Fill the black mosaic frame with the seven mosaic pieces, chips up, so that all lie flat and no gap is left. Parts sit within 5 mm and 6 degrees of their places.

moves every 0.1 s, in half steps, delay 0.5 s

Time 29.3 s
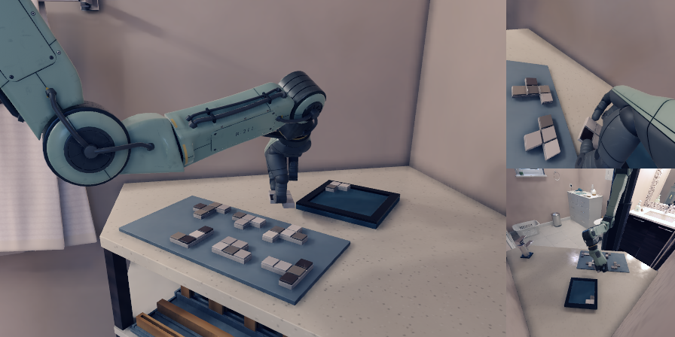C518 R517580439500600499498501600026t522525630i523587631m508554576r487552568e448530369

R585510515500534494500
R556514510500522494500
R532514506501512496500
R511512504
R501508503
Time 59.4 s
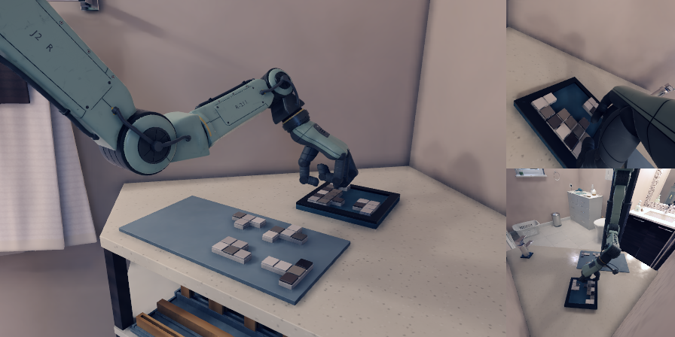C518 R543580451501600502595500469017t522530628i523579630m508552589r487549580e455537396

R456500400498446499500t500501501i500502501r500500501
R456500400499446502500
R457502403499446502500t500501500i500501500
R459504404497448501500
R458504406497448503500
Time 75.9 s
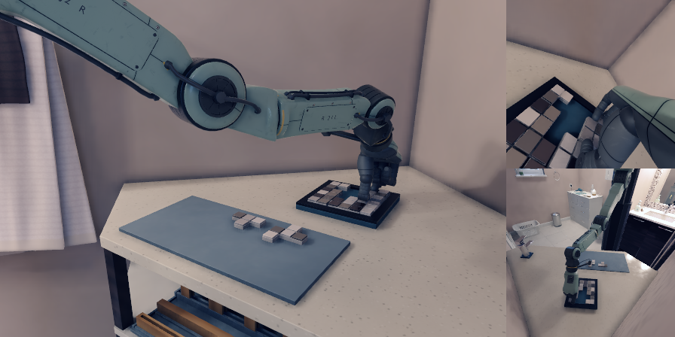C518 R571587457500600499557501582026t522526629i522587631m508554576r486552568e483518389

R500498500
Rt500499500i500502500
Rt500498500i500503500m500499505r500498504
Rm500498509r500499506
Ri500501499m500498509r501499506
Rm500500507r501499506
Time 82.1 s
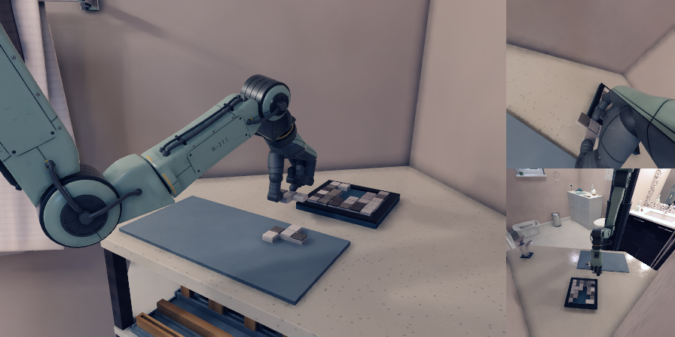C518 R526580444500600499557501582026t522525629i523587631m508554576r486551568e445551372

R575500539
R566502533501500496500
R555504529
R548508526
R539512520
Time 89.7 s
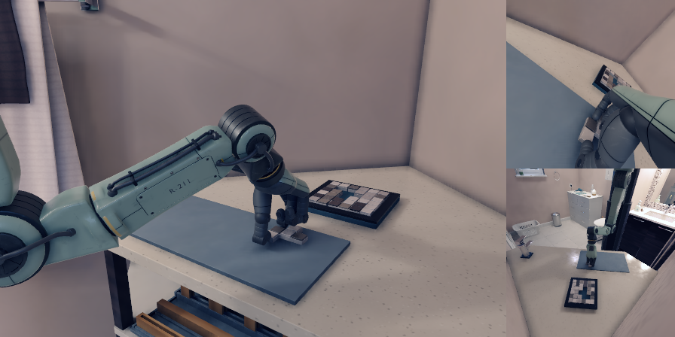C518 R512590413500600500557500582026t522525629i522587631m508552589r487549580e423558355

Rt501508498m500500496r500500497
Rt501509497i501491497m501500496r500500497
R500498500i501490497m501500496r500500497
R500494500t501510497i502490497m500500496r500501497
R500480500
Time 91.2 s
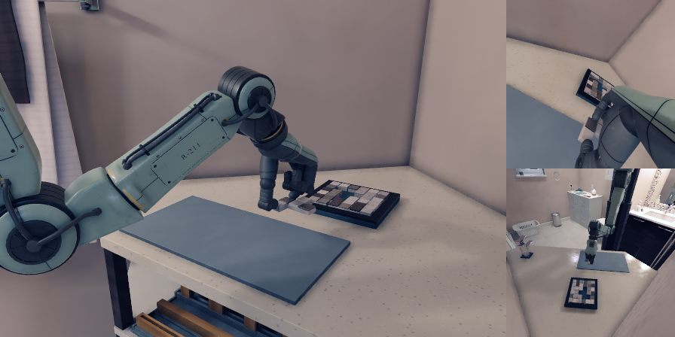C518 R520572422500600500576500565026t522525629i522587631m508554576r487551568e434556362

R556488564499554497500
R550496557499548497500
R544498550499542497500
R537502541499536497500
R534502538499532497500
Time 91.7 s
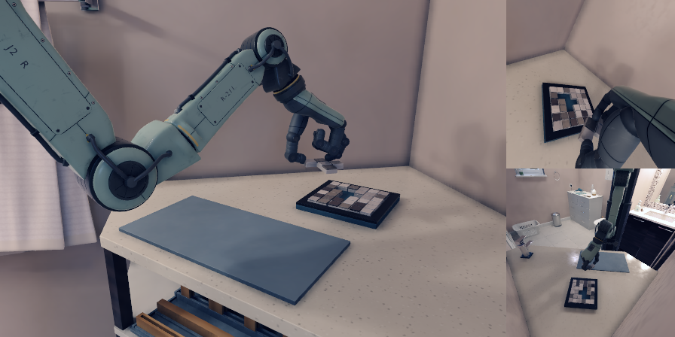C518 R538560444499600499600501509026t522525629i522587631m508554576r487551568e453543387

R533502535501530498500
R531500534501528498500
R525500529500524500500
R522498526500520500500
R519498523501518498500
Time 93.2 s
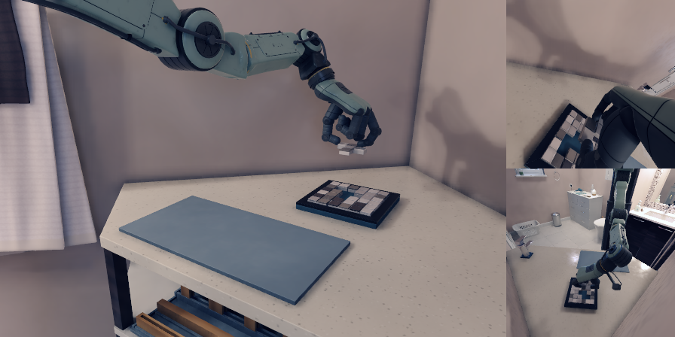C518 R559559468499600498582500443026t522525629i522587631m508554576r487551568e474498419

R500534500e500536500
R500546500e500542500
R500552500e500540500
R500548500e499538502
R500538500e500540500
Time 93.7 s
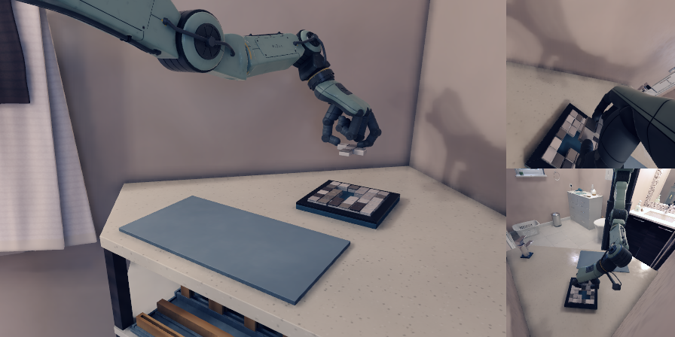C518 R559560468499600499582500443026t522525629i522587631m508554576r487551568e474499419

R500536500e500540500
R500538500e500540500
R500538500t501512496i501489497m500500499r500501499e500540500
R500534500e500540500
R500526500e500542500
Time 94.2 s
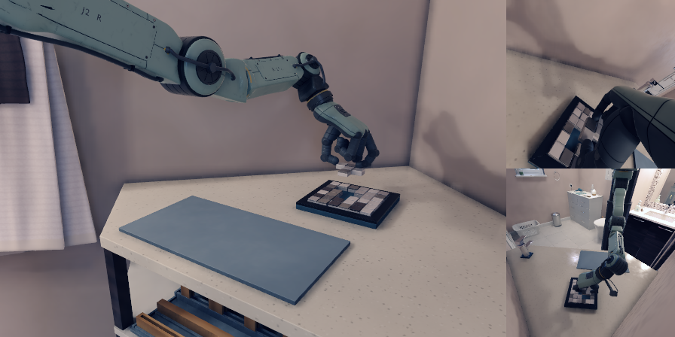C518 R559574468499600499582500443026t522525629i522587631m508554576r487551568e474512419

hold
hold
hold
hold
hold
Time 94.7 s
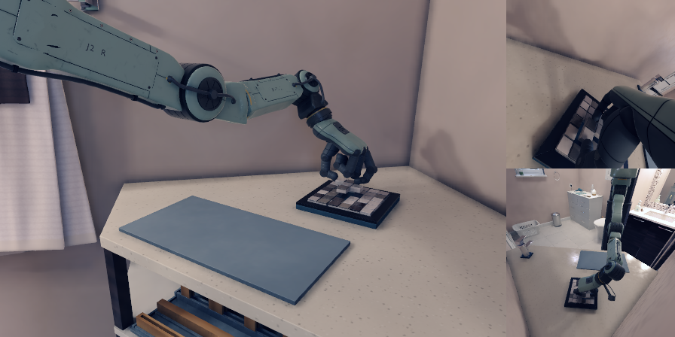C518 R559584468499600499582500443026t522525629i522587631m508554575r487552567e474523419

hold
R501502498501500498500
R499504497501498496500
R498506499501498496500
R498506499
R500506500
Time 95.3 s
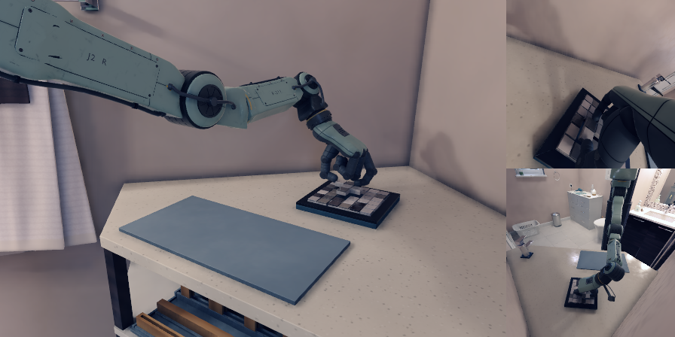C518 R559584468499600499582500443026t522525629i522587631m508554575r487552567e474524419

R500508500
R500508500
R500508500
hold
hold
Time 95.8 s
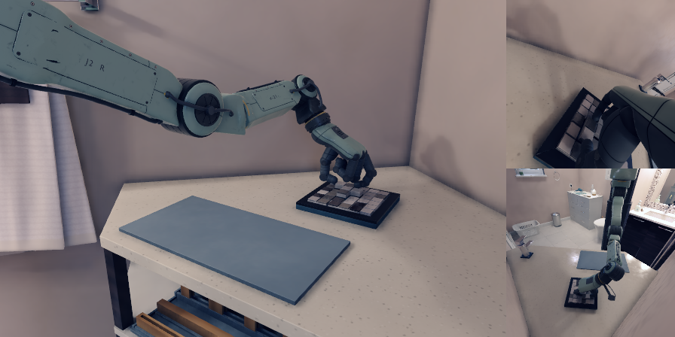C518 R559585468502600500583498444026t522525629i522587631m508554575r487552567e472527418

R500502500
hold
Rt500509497i501491497
Rt500503499i500497499
R500500500t500499500i500501500
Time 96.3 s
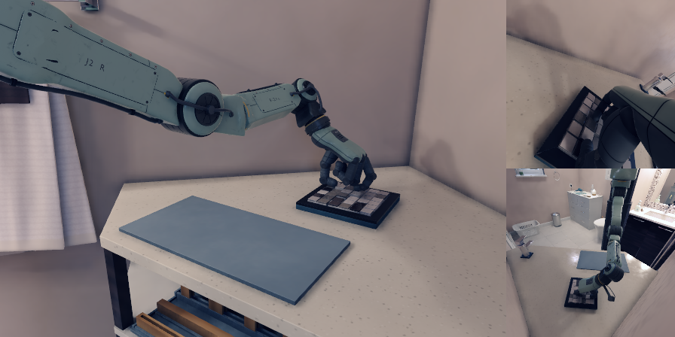C518 R559587468502600500583498444026t522525629i522587631m508554575r487552567e472527418

hold
Rt500499500
Rt500498500i500502500
Rt500498500i500503500
Ri500503500
Rt500499500i499503500
R500494500
R500484500
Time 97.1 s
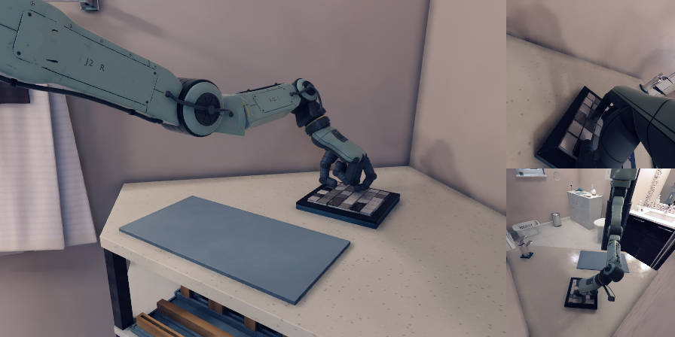C518 R559587468502600499583498444027t522524629i522588631m508554575r487552567e472527418

R497466501i500499500m500499505r500498505
R495452502500496500500m500499507r500497507
R487452510500488500500m500500507r500497508
R475462518499480502500t499501500i500499500m500500507r500499507
R461478527499468502500m500500506r500500505
R451492536499456502500m500499505r500500503
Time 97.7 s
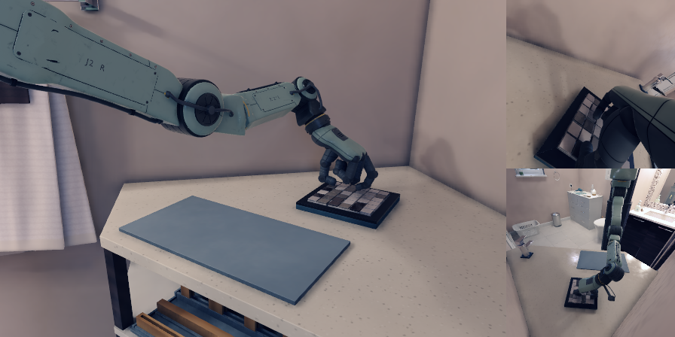C518 R559585468502600500583498444032t522522629i522592631m508554576r487552567e472527418

R445500540499452502500m500500503
R445500540500452500500r500500501
R452500534500458500500
R464502526499468502500
R478500517501480503500
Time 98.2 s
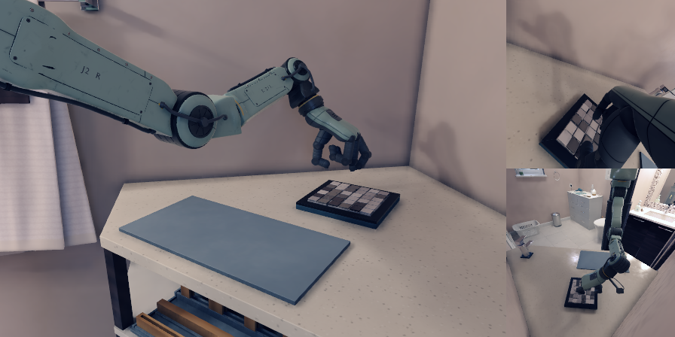C518 R552575473501600500592499461030t522523629i522590631m508553587r487548578e466537416

R490500509501490503500
R497500503
hold
hold
hold
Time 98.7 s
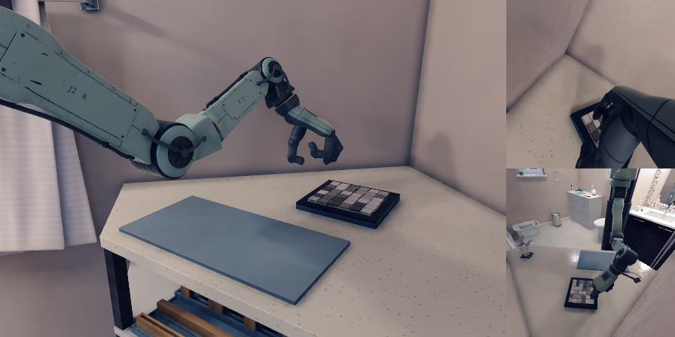C518 R539575482501600499600499498029t521523629i522590631m508553590r487548580e459546413

hold
hold
hold
hold
hold
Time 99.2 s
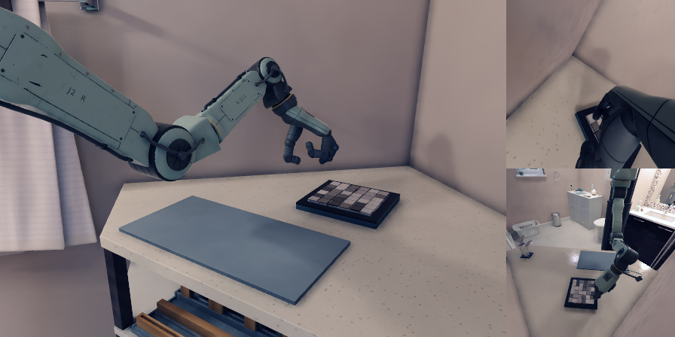C518 R538575483500600499600500501029t521523629i522590631m508553590r487548580e459546413

hold
hold
hold
hold
hold
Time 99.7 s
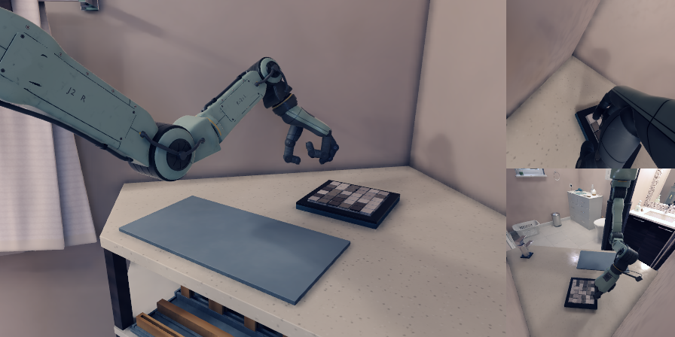C518 R538575482500600500600500501029t521523629i522590631m508553590r487548580e459546413

done
